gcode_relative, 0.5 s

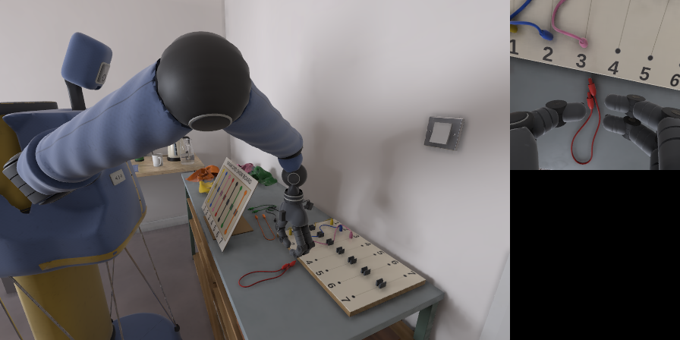R 730 -218 73, 0 0 -100, 38 -92 0, 22, tips 0 -23 159, 15 22 160, -15 22 160. Base. Camera 519 -889 566, 13 95 -29, 99 -14 -1

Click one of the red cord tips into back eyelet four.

G91 G1 X7.2 Y8.9 Z-50.6 A0.1 B0.3 C-10.2 S21.8
